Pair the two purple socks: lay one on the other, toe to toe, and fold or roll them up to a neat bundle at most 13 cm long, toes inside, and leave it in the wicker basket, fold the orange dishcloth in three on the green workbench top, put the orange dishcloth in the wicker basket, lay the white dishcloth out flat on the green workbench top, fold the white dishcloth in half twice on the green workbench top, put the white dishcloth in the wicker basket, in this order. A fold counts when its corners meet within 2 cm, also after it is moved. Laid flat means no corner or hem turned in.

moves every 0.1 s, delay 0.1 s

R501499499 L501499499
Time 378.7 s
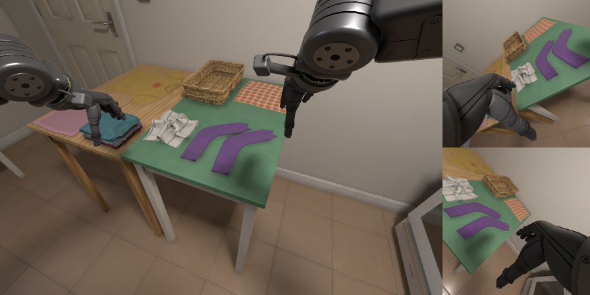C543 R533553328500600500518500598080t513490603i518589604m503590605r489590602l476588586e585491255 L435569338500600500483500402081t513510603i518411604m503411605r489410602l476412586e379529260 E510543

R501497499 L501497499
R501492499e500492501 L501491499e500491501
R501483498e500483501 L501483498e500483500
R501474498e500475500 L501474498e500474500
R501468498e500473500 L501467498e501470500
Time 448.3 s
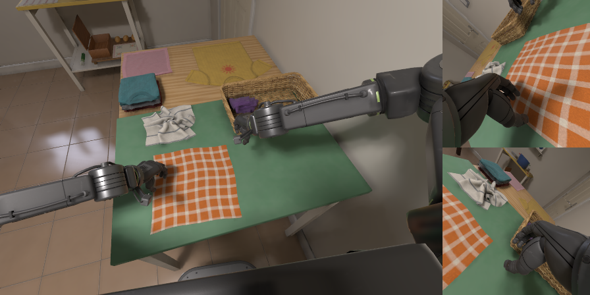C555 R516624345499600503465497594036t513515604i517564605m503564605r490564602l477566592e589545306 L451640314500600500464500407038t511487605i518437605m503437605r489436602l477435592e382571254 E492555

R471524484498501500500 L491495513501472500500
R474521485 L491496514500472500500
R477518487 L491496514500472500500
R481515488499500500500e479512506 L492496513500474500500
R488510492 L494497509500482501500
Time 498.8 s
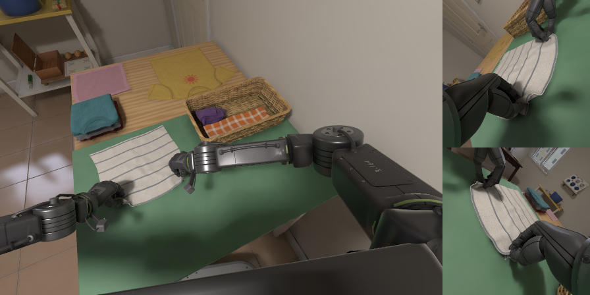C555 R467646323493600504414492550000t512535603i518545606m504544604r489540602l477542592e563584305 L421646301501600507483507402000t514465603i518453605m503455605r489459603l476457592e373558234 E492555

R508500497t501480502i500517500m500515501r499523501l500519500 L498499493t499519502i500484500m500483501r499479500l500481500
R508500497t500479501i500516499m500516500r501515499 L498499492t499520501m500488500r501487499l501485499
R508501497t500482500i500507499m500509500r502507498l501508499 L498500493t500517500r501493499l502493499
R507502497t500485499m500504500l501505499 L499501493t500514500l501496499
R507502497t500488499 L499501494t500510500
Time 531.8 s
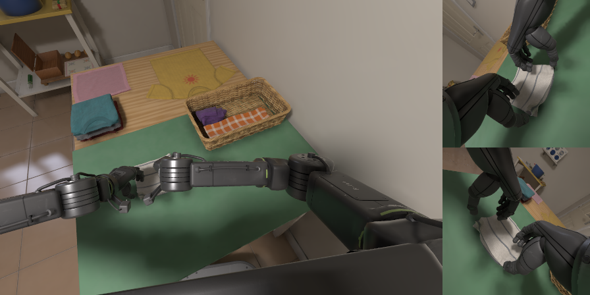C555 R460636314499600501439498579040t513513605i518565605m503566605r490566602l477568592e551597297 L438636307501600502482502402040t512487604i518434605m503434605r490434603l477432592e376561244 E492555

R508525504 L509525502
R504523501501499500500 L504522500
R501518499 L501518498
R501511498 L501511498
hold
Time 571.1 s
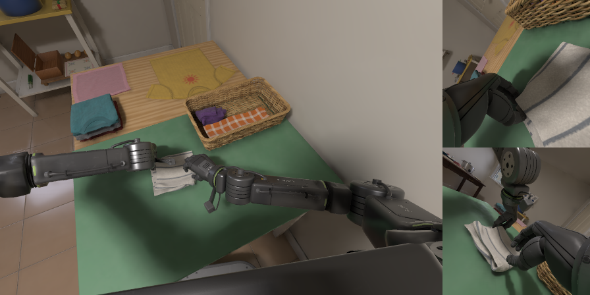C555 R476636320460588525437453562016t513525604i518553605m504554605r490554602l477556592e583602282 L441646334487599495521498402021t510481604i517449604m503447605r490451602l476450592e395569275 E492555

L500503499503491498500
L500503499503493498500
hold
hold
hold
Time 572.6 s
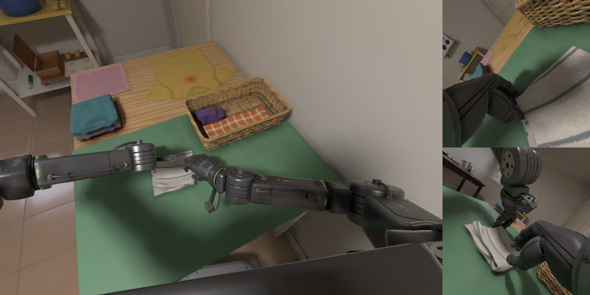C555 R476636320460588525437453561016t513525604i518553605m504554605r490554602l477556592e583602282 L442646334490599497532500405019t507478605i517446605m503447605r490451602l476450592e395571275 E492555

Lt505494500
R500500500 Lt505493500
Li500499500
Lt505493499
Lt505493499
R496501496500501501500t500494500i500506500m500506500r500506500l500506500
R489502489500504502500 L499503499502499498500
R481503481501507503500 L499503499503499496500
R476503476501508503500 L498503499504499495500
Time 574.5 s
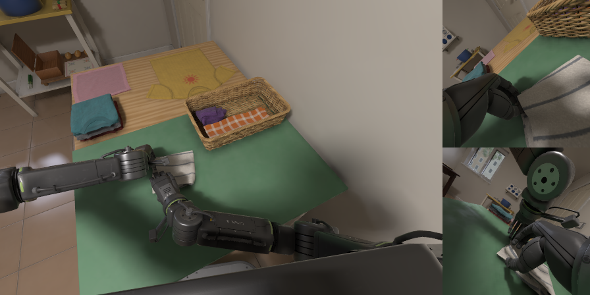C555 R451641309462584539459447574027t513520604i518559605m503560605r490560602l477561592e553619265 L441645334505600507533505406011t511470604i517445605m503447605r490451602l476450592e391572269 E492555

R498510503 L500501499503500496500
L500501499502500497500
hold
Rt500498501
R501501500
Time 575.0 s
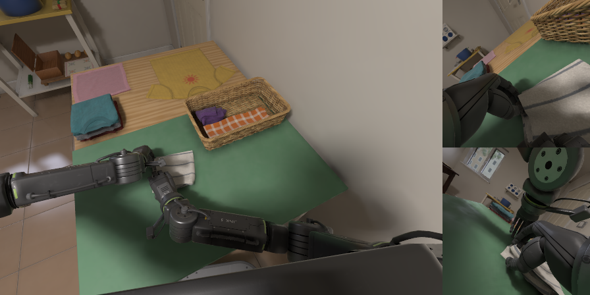C555 R449644311462584539459447574026t513521604i518559605m503560605r490560602l477561592e550619265 L441645334510599511534507406011t511469604i517445605m503447605r490451602l476450592e389572266 E492555

Rt500497501
hold
R502502498t500496501
R502502495
R502502493t500495501e502501499
R502501492t500493501e502501498
R502501492t500492501e502501498
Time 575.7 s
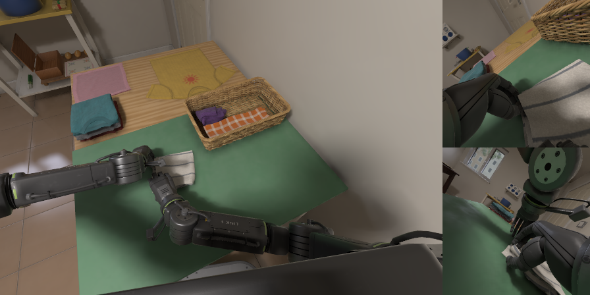C555 R449644309462584539459447574024t513523604i518559605m503560605r490560602l477561592e551619264 L441645334511599511534507406011t511469604i517445605m503447605r490451602l476450592e389572266 E492555

R503501492t500491501e502501497
Rt499490501
R502501496
Rt499489502
Rt499489502
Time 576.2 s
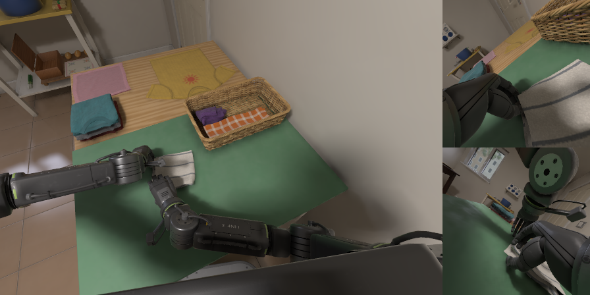C555 R450644307462584539459447574025t513522604i518559605m503560605r490560602l477561592e551619264 L441645334511599511534507406011t512469604i517445605m503447605r490451602l476450592e389572266 E492555

Rt499488502
Rt499487501
R501499500501501501500
R501495500503501502500t499486501
R500493503504501502500t499486501
R498494507
R497497510503500501500
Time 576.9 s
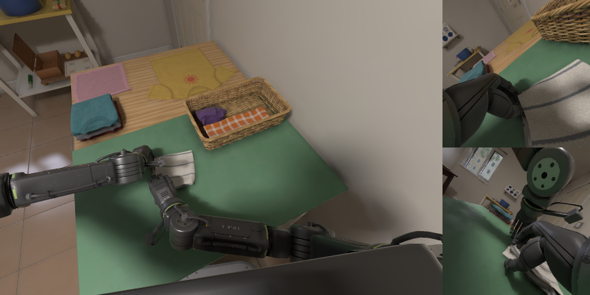C555 R449642308461582541460445573032t513515605i518559605m503560605r490560602l477561592e551619263 L441645334511599511534507406011t512469604i517445605m503447605r490451602l476450592e389572266 E492555

R496501511t499497499
R497506509501500500500t499501499
R498510505t500503499
R500511502t499503500
Rt499501500
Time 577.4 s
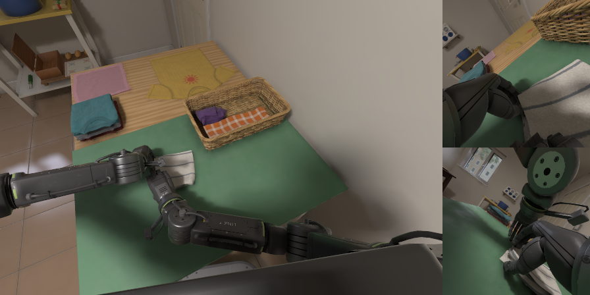C555 R448642311461581543461443572033t513514604i518559605m503560605r490560602l477561592e549619265 L441645334511599511534507406010t512469604i517445605m503447605r490451602l476450592e389572266 E492555

Rt499498501
hold
Rt498494501
Rt498493501
Rt497492501
R501503499t497491502
R501502496t497490502
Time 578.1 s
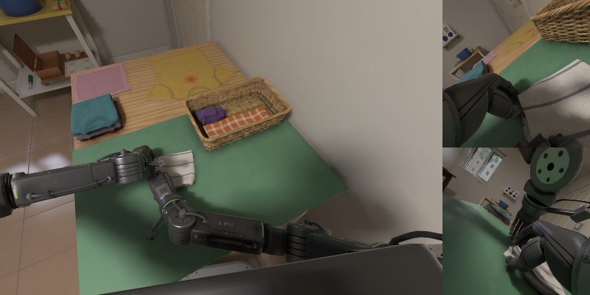C555 R448644311461581543461443572024t514522603i518559605m503560605r490560602l477561592e549619264 L441645334511599511534507406010t512469604i517445605m503447605r490451602l476450592e389572267 E492555

R502502494
R502502492t497488502
R503502491t498486501
R503502491t498485501
Rt499484501
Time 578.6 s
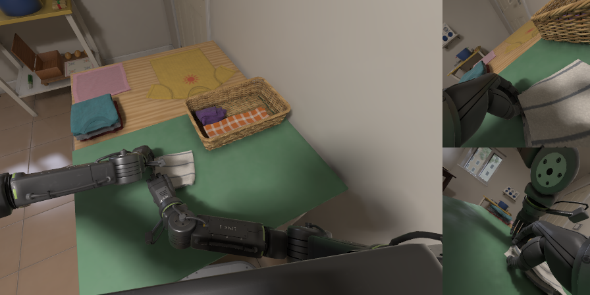C555 R448644309461581543461443572023t512524604i518559605m503560605r490560602l477561592e550619263 L441645334511599511534507406010t512469604i517445605m503447605r490451602l476450592e389572266 E492555

Rt499484501
Rt499484501
Rt500483501
Rt500483501
Rt500482501
R502500498499500499500t500482502 L500499499
R502496496498500498500t500481502e502499504 L499495499
R504492494496499498500t500481501 L497492498
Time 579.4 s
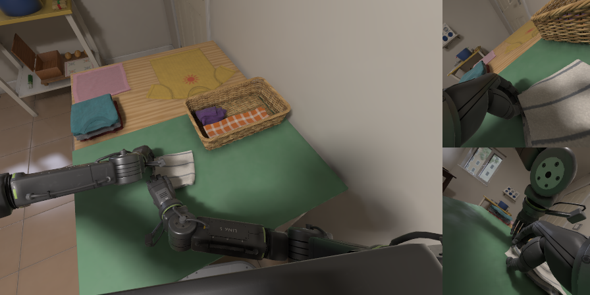C555 R448644308461581543461443572026t512521604i518559605m503560605r490560602l477561592e550620262 L441645334511599511534507406010t512469604i517445605m503447605r490451602l476450592e389572266 E492555

R508490492496497498500t500483500 L493491497e494491496
R512490491496496497500t500488499 L489491496
R514489491496495497500t500495500 L487492496
R514490497496495496500t500509500 L488493497501504501500
R510493500497496497500t500514500 L491496498501505501500
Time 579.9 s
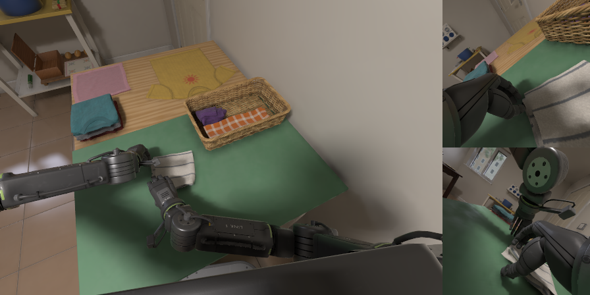C555 R451640305462585537456448574043t512503605i518559605m503560605r490560602l477561592e554619264 L438643333511599511534507406011t512469604i517445605m503447605r490451602l476450592e386569264 E492555

R506496502t500513499 L496498499501505501500
R503499500499499500500t500508499
hold
hold
R499500501499500499500 L499496497499511501500t500504500i500502500r500496500l500497500
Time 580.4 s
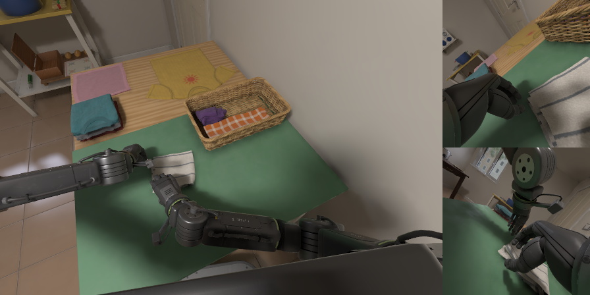C555 R454639305463587533452452573029t512518604i518559605m503560605r490560602l477561592e557618266 L435642332510599511529508405011t512469604i517445605m503447605r490451602l476450592e384568261 E492555

R497500502498500498500 L497494495498521503500t500511500i500496500m500494500r500491500l500491500
R496500503497500497500 L494492493498529503500t500514500i500492500m500491500r500489500l500489500
R495500503496501497500 L494492492498532504500r500490500l500490500
R496500503496501497500 L496494492497533504500l500493500
R496501503497500497500 L498495493497533504500e497475504
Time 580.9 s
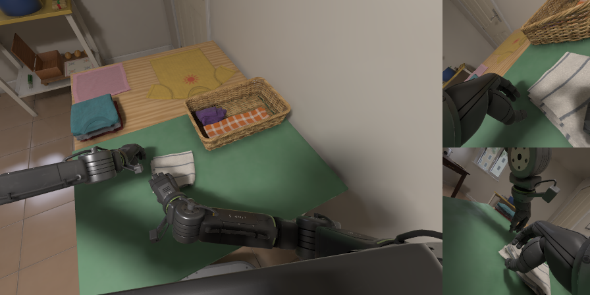C555 R453639306466589530451455575028t512519604i518559605m503560605r490560602l477561592e555617268 L434640331509599506501506400030t512481604i517439605m503439605r489440602l476439592e381563258 E492555

R497501503497500497500 L500497495498532503500e500471510
R496500503497500498500 L500498496499532503500r500499500e504469516
R497500503497500498500 L502499496499533503500e509469522
R497500502497500498500e496498503 L502500496499532504500e516464529
R498500502498500498500e494498504 L501499498500528504500e517469528
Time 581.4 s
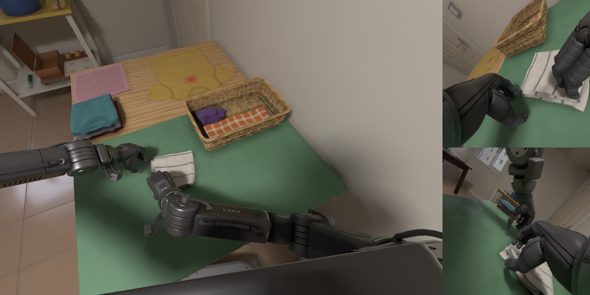C555 R451639307469592526450461577028t512519604i518559605m503560605r490560602l477561592e552617270 L433639328506600499454502411033t512484604i517437605m503438605r489437602l476435592e381552262 E492555

R498500501e495499504 L501500500501523504500
R499500501499501499500 L501500500500520503500
R498499501499501499500 L503501498499521503500
R498500501498500498500 L503501496499526503500
R498500502498500498500 L504501496500530503500
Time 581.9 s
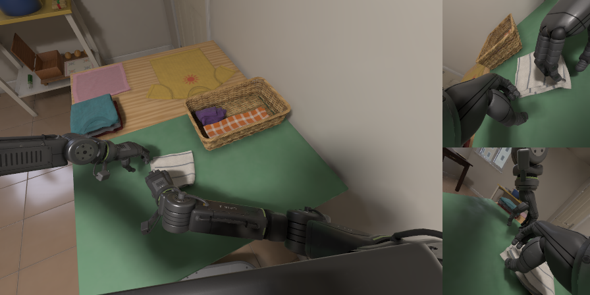C555 R449640308471593524450464579028t512519604i518559605m503560605r490560602l477561592e549616271 L433640328500600498426498433034t512484604i517437605m503438605r489437602l476435592e384548266 E492555

L504501496500532503500
R499500501499500499500 L504501497500527502500
R500499500 L503500498500517501500
hold
hold
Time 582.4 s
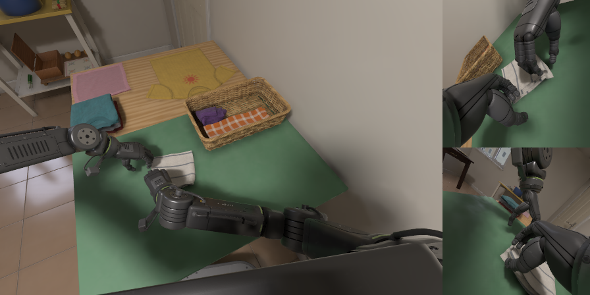C555 R449640308474594522449467579028t512519604i518559605m503560605r490560602l477561592e548615272 L434640327496600498406495466034t512484604i517437605m503438605r489437602l476435592e384556266 E492555

hold
hold
R499502504 L502503500498500501500
R496505508 L504506500496500501500
R495507511 L505509500495500501500
R495508510 L505510500496500501500
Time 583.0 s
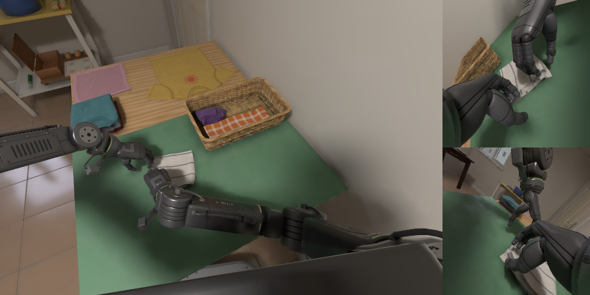C555 R448641310474594522449467579028t512519604i518559605m503560605r490560602l477561592e547615272 L434641327495600497405494468034t512484604i517437605m503438605r489437602l476435592e385557268 E492555

R497509507 L504511501
R499509503 L503511500499500500500
R500506501
hold
L501502499m500499501
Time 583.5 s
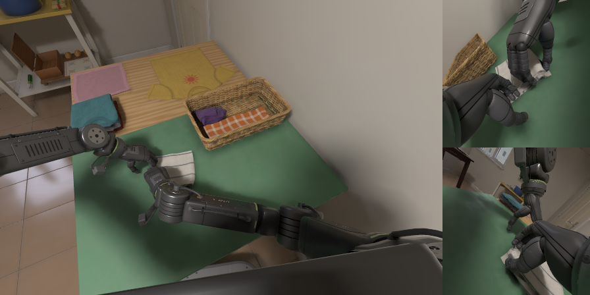C555 R446644313474594522449467579028t512519604i518559605m503560605r490560602l477561592e545615273 L436646327495600493405493468033t512484604i517438605m503438604r489437602l476435592e388560270 E492555

R501502500
hold
Li501499501m500498501
R501502498t500498501 Lm500497502
R501502496
R502501493
R502501492t501496501
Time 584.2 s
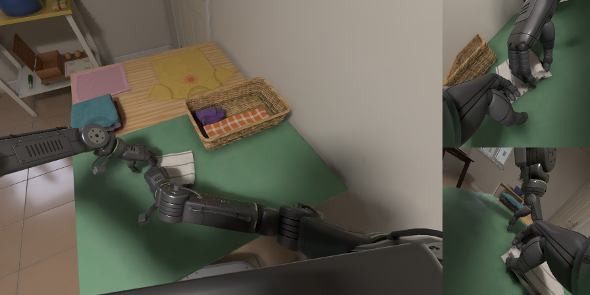C555 R446644313474594522449467579025t512521604i518559605m503560605r490560602l477561592e545615273 L436646328495600493406493468032t512484604i518438605m504439605r489437602l476435592e388560270 E492555

R502501491t501495501 Li500498500m500496501
R502501491t501494501
R502501492 Li500497500
Rt501493501 Lm500495502
Rt501492501
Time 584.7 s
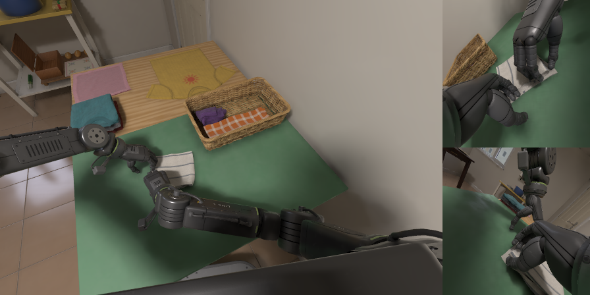C555 R447644310474594522449467579025t512522604i518559605m503560605r490560602l477561592e546616271 L436646328495600493405493468033t512484604i518438605m504439605r489437602l476435592e388560270 E492555

R501501498499501500500
Rt501491501 L501503499m499495502
Li499498501
R501500499t501488501i500503500m500502500r500503500l500503500 L501501499t500503500i499495501m499491502r500497500l500497500
R502493500t501483500i500507500m500507500r500507500l500507500 L501493499t500504500i499493500m500489501r500496500l500496500e499494500
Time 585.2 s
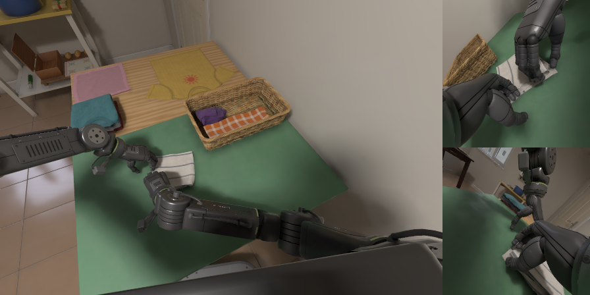C555 R447644309474594522449468580026t513521604i518559605m503560605r490560602l477561592e546616271 L436646328495600493405493468033t512484604i518437605m503439605r489437602l476435592e388560270 E492555

R505484501t501482500 L500485497500498501500i500492500m500488501e496487498
R518479505496498495500t501486499 L500479492502489501500i500496500e489478490
R531477508492496490500t500501500 L500478486504479501500i500501500m500502500
R540481510489495486500t499507500e523486529 L503482481505471500500i500503499m500506499e483474479
R541485511489495486500t499509500 L507486479505468499500e485483478
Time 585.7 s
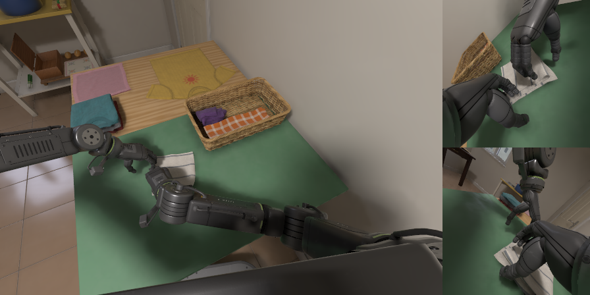C555 R452639310478596517447473580051t514503604i518566605m503567605r490567602l477568592e549615274 L435640325495600494409493458046t512487604i517430606m503427606r489433602l476432592e385554267 E492555

R533491510492496488500 L515491478504468498500i500501500e488498479
R524496508494497492500 L521494479503469498500
R518500506496498494500 L525497479503468498500
R516502505496498495500 L526498481504467498500
R516502505497498495500 L526499482504466498500
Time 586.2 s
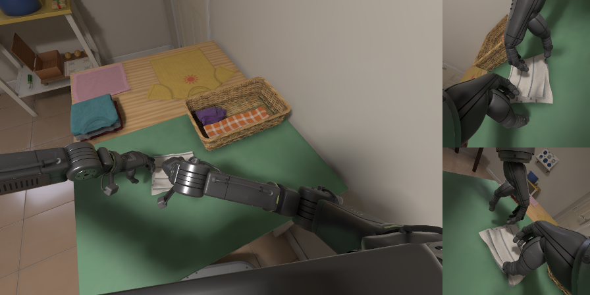C555 R465635314492600505439491579042t513512604i518566605m503567605r490567602l477568592e556610282 L441637316497600497437496423042t512488604i517433605m503433605r489433602l476432592e379554257 E492555

R515502505497498495500 L526499483504467498500
R512502504 L520499487503475498500
L512499493503485499500
hold
hold
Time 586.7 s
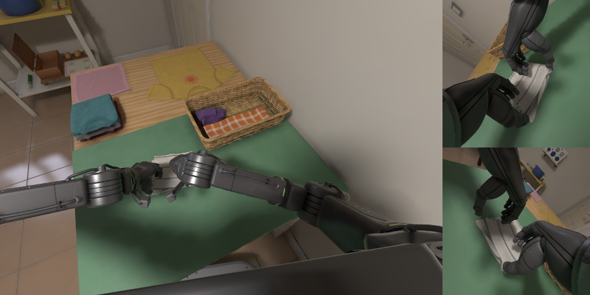C555 R470637316498600501437498578042t513512604i518566605m503567605r490567602l477568592e559608284 L450637310500600501473501404042t512488604i517433605m503433605r489433602l476432592e380565255 E492555

hold
hold
R501508500 L501508499
R501517501 L501516500500501500500
R501522501 L501522500
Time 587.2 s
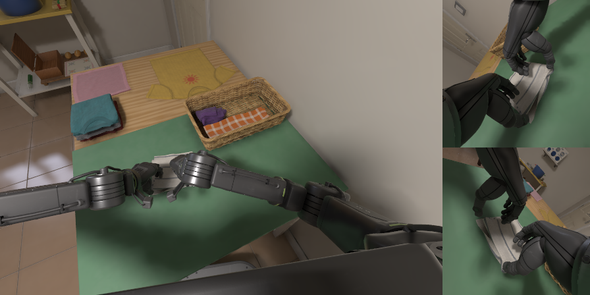C555 R470638316498600501437498578042t513512604i518566605m503567605r490567602l477568592e559608284 L450638311500600502474502403042t512488604i517433605m503433605r489433602l476432592e381566255 E492555

R501520500 L501521500
R501517500 L501517500
R501513500 L501513500500500499500e503503504
R501508500 Le502501503
hold
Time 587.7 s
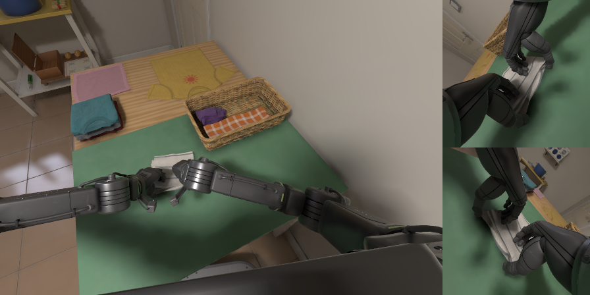C555 R470646317498600502437498578042t513512604i518566605m503566605r490567602l477568592e559610281 L450646311501600502473502404042t512488604i517433605m503434605r489433602l476432592e382570256 E492555

Ri500501500 Li501500500
hold
Lm501500501
hold
Rt500505500i500496500m500496500r500495500l500496500 Lt500495500i500505500m500504501r500505500l501504500
hold
Ri500495500r500495500 L501503498i500505500m500504500r500506500l500504500
R501503499t499504500m500496500r500494500l500496500 Lt500496500i500505500m500504500r500506500l500504500
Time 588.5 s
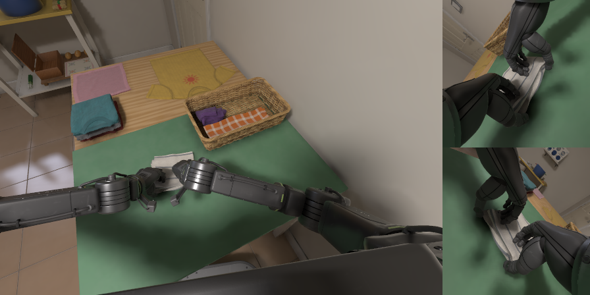C555 R470646317498600502437497578037t513515604i518564605m503565605r490564602l477565592e559610281 L450646312501600503474503404036t512485604i518436605m503436605r489436603l477434592e382570257 E492555

Rt499504500i500496500m500496501r500494500 L500502498t500496500i500505500m500504500r500506500l500504500
Ri500496500m500496501r500494500l500496500 L500502498i500505500m500504501r500506500l500504500
R502502499t500504500i500496500m500496500r500494500l500496500 Lt500496500i500506500m500504501r500506500l500504500
Rt500504500i500496500m500495500r500494500l500496500 Lt500496500i500506499m500504500r500506500l500505500
R502503499499501499500t500504500i500495500r500494500l500495500 Lt500496500i500507499m500505500r500506500l500505500
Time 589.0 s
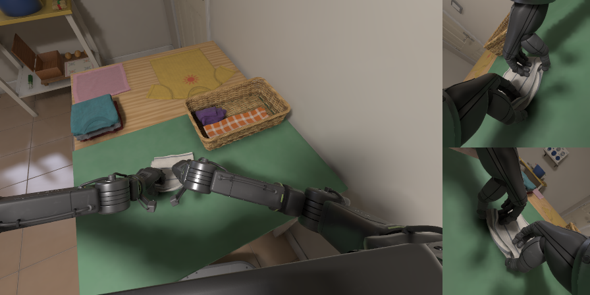C555 R469646317497600502437497578029t512520604i518561605m503561605r490555603l477560592e559610281 L450646312501600503473503404028t512480604i518440606m503440605r489445603l477440592e382570257 E492555

Rt500504500m500496500r500494499l500495500 Lt500496500i500507499m500505500r500506499l500505500
Rt500504500i500495500m500495500r500494499l500494500 L499502498499500501500t500496500r500506499l500505500
Rt500504500i499494500r500494500l500494500 Lt500496500i500506500m500505500r500506500l500506500
Rt500504500i499494500m500495500r500495500l500494500 L499503498t500496500i500506500m499500500r500505500l500506500
Rt500504500i499493499m500495500r500495500l500494500 Lt500495500i500506500r500505500l500506500
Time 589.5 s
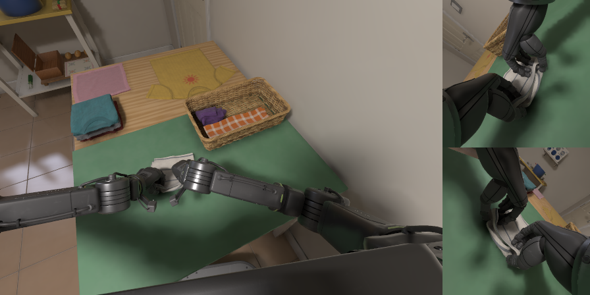C555 R469646317497600502438497578020t513525605i518559606m504558605r489547602l476552592e559610281 L450646312501600503473503404018t513474605i518444606m504443605r489454602l477448592e382570257 E492555

R503503499t500505500i500498499m500495500r500494500l500494500 Lt500495500i499503499m500499500r500506500l500506500
Rt500505500m500495500r500494500l501494500 L499503498t500495500r500505500l500506500
Rt499505500m500495500l501494500 Lt500495500l500506500
Rt499505500m500499500l501495499 L499502498t499494499
Rt499506500 Lt499494499i500503499
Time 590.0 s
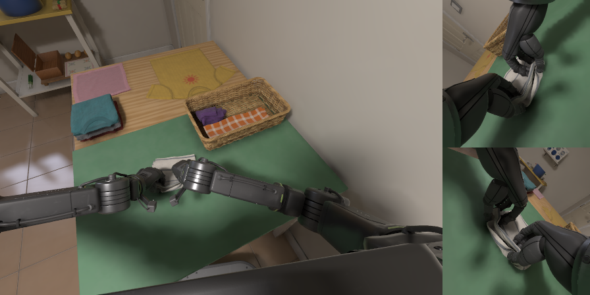C555 R469646317498600502438497578011t513531605i518557605m504553606r489540603l477543592e559610281 L450646311501600503473503404012t513469605i518444606m504443605r489461603l476457592e382570257 E492555

Rt499507499 Lt499494499
Rt499508499 Li500503499l501501500
R502503500t500507498i499498500m500498500r500510499l499507501 L500503499t499496500i499502499
Rt501513495i499494499m500496499l500511500 Lt499495500
Rt501521491i499488497m500492498r501507499l500508500 Lt500494498i499505499m500502500r500488500l499491500
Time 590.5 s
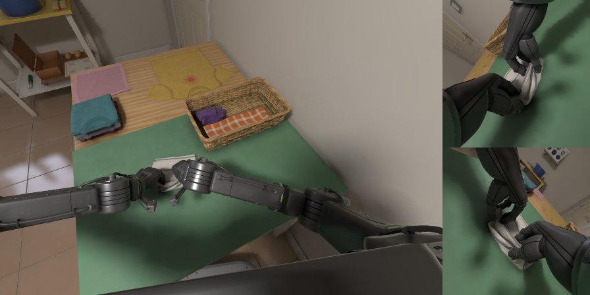C555 R470646317498600502438497578007t514536605i518557605m504554606r489541603l477541591e559610281 L450646311501600502473503404008t513463605i518443606m504443605r489461603l477460592e382570257 E492555

Rt501519492 Lt501487494i499509498m500504499r500489500l500488500
Lt502480491i499514497m500507499r500492500l500490499
hold
Lt501483492l500499500
Rt501516492
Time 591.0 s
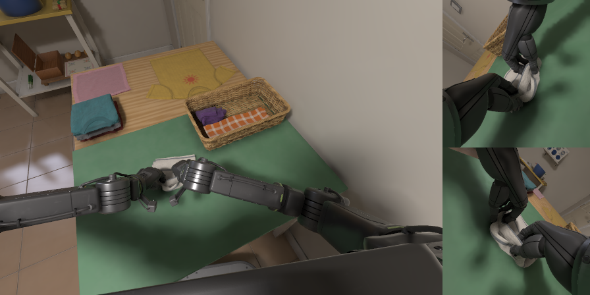C555 R469646317498600502438497578000t514542604i518556605m504554606r490548602l477549591e559610281 L450646312501600503473503404002t514459604i518444606m503444605r489451602l477449591e382570257 E492555

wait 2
R502497501t500514494 L498496500t501486493i500512496m500505498
R501490503t500512495i500491498m500494498 L497489501t500488495i500511497
R500481505t500511495i500492498 L497481504t500489495i500510497m500504498
R498474505t500510496 L498474505t500490496i499509498m500504499
R498472504t500509496i499493498 L498472505m500503499
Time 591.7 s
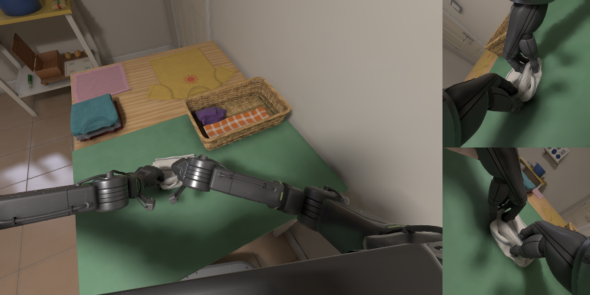C555 R470643317498600501438498578000t514542604i518555605m503553606r490548602l477549591e559610282 L450643312501600502473502404002t514459604i518445606m503444605r489451603l477449592e382568256 E492555

R498474504 L499474504t500491496i499508498
R499482503t500509496 L499482503
Ri500494498 Lt500491496
Rt500508497m500496499
hold
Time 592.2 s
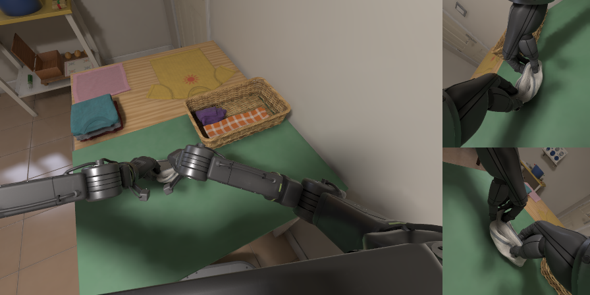C555 R468634319498600501438498578000t514541604i517555605m503552606r490548602l477549591e557607285 L449634314501600502473502404002t513459604i518445606m503444605r489451603l477449592e380564256 E492555

Lt500491497
hold
R500493501i500495499e499494507 L500494500t500492497i500507498
R498483503t500507497e499486518 L498483502
R495470505e500467536 L495471504
R492460506e500449551 L493461506t500493497
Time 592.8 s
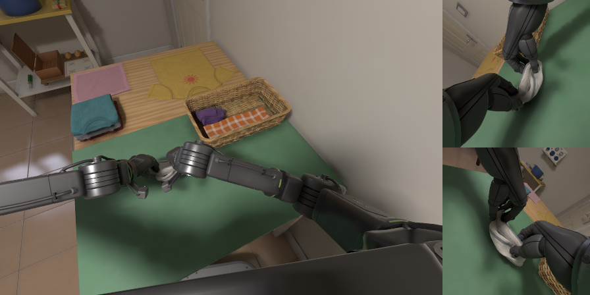C555 R468631320498600501438498578000t514541604i518555605m503552606r490548602l477549591e556606287 L448631314501600502473502404002t513459604i518445606m503444605r489451603l477449592e380563256 E492555

R491455506500498500500e499439553 L491456504500499500500i500506498
R491454505501495501500e498440545 L489455501501496500500
R490457503502492501500e498447534 L488457497502494499500
R490461501502490502500e498454525 L489461494503492499500
R491466500502490502500e498460519 L489467493503493499500
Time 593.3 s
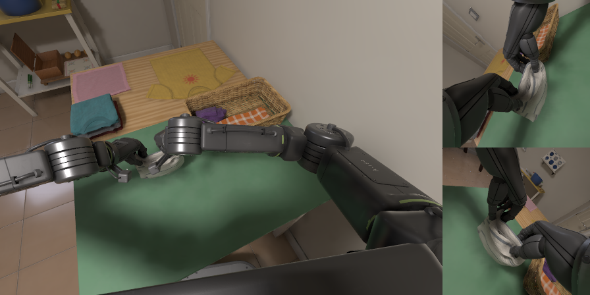C555 R463613322498600503433496574000t514541604i518555605m503552606r490548602l477549591e556584306 L444613315501600503478503403002t513459604i518445606m503444605r489451603l477449592e377554251 E492555

R492471500501491502500e499463515 L490472493503493500500
R494479500501493501500e499471511 L493480495502495500500
R497487500 L496488497
L499495498m500502499
hold
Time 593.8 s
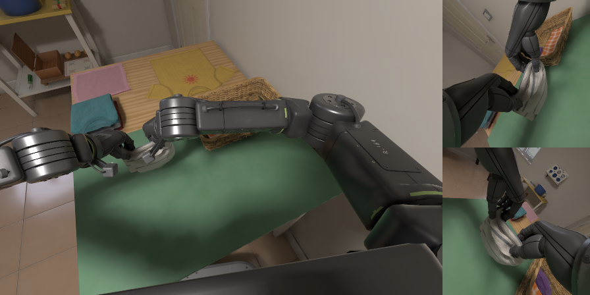C555 R460604322496600504426494567000t514541604i518555605m503552606r490548602l477549591e555570312 L440603314502600507486507401002t513459604i518445606m503444605r489451603l477449592e374550245 E492555

hold
hold
R502500499
hold
R502502497 L502503497
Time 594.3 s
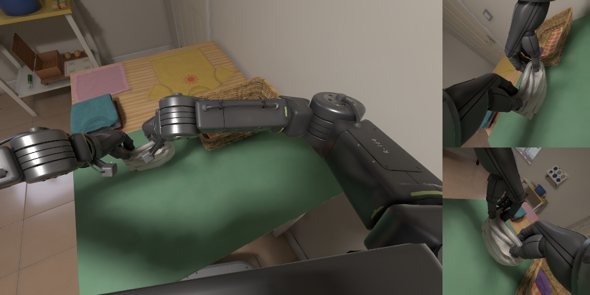C555 R460603322496600504426494567000t514541604i518555605m503552606r490548602l477549591e555569312 L440603313502600507486507401002t513459604i518445606m503444605r489451603l477449592e374550245 E492555

R505509492498500498500e502496501 L505509492497501501500
R507517485496499496500e503490503 L509518486494503502500
R509525481494499494500e500486504 L511525481491504502500
R509531482493499493500e497482505 L511530483490504503500
R504534492493499493500e492486504 L506534493489503502500
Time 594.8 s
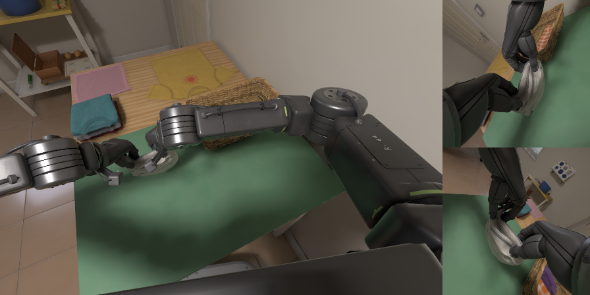C555 R462609318500600500425500566000t514541604i518555605m503552606r490548602l477549591e555567313 L443609309500600500483500402002t513459604i518445605m503444605r489451603l477449592e375552246 E492555

R498534505494500493500 L499534506490502502500
R492530518495500494500 L493531518492501501500
R488525527e482512496 L488525526495500501500e507503518
R485519532498500498500e481512496 L485518531
R485515534499500499500 L484514534499500501500
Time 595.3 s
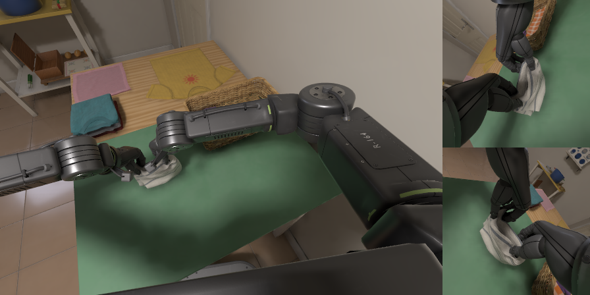C555 R460622322509599492425512566000t514541604i518555605m503552606r490548602l477549591e550565313 L441623313498599487481487403002t513459604i518445605m503444605r489451603l477449592e378555253 E492555

R485513534 L483513535
R484513534 L484513535
R485515533502500501500 L484515533502500500500
R486516531502500502500 L485515530
R489515527503500503500 L487514526503500500500
